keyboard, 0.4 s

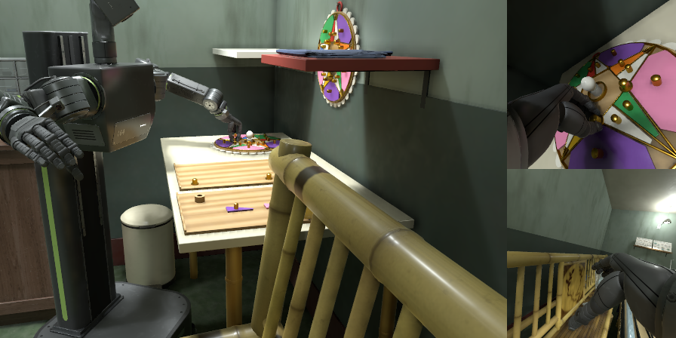R -262 178 609, 69 69 -20, 32 -54 -78, 81, tips 13 -10 103, 18 89 104, 3 90 105, -11 90 102, -24 88 86. L -79 403 1790, 1 100 0, -77 1 -64, 9, tips 12 -28 105, 20 -49 106, 5 -50 105, -8 -35 51, -18 -34 47. Base. Camera 437, 0 29 96, 100 -1 0

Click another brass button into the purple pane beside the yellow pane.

L> r2 x9
